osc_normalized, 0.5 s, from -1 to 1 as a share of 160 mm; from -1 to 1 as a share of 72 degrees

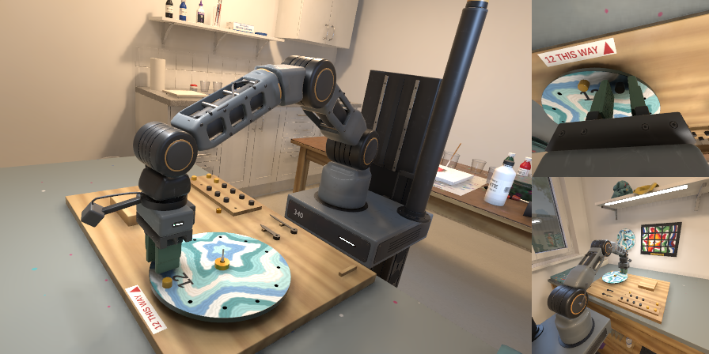R 645 68 60, 0 -1 -100, -1 -100 1, 26. Base. Camera 858 517 393, -64 -69 -33, -75 65 12

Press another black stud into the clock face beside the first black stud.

[-0.510, -0.251, 0.135, 0.000, 0.000, 0.000, 0.45, 0.000, 0.000, 0.000]
